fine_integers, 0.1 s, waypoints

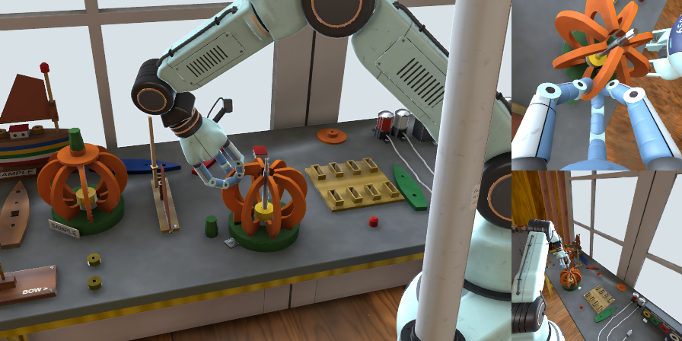R 389 245 149, -16 -52 -84, -96 27 2, 2, tips 0 -13 145, 4 5 145, -6 5 143. Base. Camera -351 691 737, 69 -47 -55, -55 -84 3
38895,24482,14905,16008,-20930,4586,228,0,-1329,14541,362,528,14512,-570,520,14289,0,0,0

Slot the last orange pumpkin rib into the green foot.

38592,24461,14649,16003,-20936,4586,3414,0,1742,12417,-2869,-1667,10992,2360,-1372,11485,-4,44,0
